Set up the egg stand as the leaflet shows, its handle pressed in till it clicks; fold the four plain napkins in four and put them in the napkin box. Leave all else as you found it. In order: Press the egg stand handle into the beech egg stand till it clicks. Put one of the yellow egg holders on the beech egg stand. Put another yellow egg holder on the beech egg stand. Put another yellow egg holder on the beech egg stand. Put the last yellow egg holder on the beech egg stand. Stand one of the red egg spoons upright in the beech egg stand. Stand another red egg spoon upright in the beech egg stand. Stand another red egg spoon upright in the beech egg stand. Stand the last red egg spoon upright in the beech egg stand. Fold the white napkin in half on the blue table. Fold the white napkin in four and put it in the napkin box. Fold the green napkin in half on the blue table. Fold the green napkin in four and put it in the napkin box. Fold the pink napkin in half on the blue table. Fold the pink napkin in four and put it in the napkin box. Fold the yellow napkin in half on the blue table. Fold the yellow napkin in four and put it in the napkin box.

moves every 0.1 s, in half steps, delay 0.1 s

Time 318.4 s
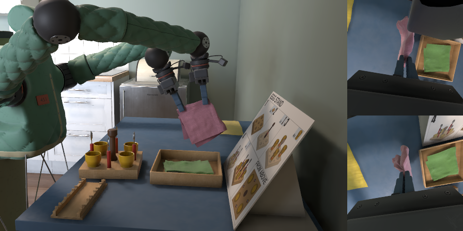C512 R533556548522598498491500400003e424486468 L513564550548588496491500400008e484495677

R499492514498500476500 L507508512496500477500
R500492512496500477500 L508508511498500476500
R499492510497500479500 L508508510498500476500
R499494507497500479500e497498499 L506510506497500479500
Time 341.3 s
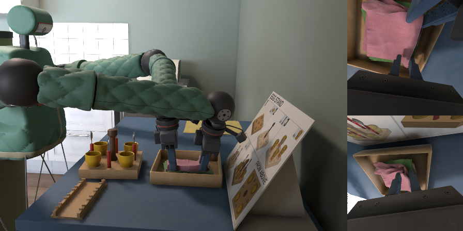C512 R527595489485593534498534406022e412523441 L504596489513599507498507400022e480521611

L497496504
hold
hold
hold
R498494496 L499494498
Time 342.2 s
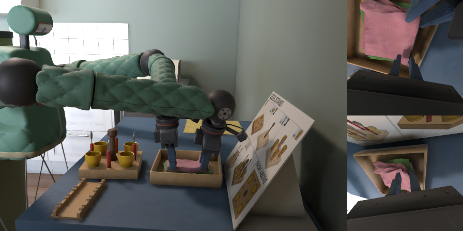C512 R526592486485593534498534406022e411523441 L504593486513599507498507400023e478521607

R497454495500500500508 L497454495500500500507e487494480
R499452507 L499450507e491486491
R501452518500500500503 L501452518500500500503
R499452523 L501454522
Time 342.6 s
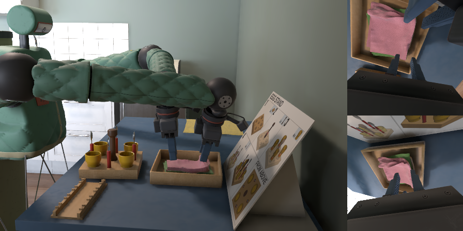C512 R526582486485593534498534406033e410519441 L504584487513599507498507400033e477515608

R500454525 L502454524
R501458522 L501458522
R499464519500498500503e519490517 L499464519500500500503
R498472513 L499472514
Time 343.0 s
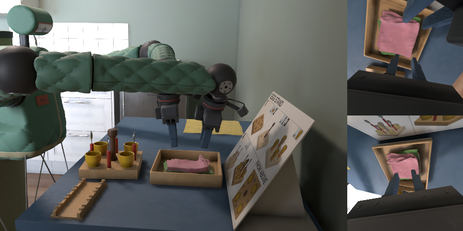C512 R527574490485593534498534406036e411515442 L505576491513599507498507400036e478511613

R499480510 L500480512
hold
hold
hold
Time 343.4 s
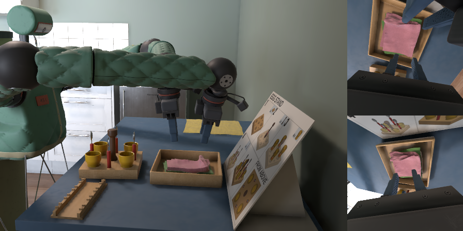C512 R527572491485593534498534406036e411514443 L505573492513599507498507400036e478510614

hold
R498496505497502499500 L497496511
R498498508496502497500 L495496521498502501500e506508506
R496504514494502497500 L493496538497504504500e513506527
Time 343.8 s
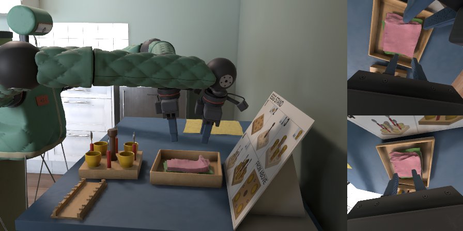C512 R527573492486593533498533406036e411513443 L505574494512599507498507400036e479510616

R495508516492502498500 L489496551496504505503
R497510520491502496500 L487494564497504506500
R498514522490504494500 L486496574498504508504
R496514523488504495500 L485496577496504509500e524512569
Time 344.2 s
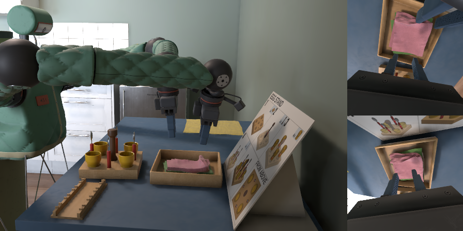C512 R526576496490596526496526403036e411512443 L502573509508600504494504400040e484509631

R496514523489504497500 L485496577496504509500
R496512523489504497500 L484494575497504506500
R494516522488504495500 L485496577497506506503
R495514521488504495500 L487498576498506508500e515516569
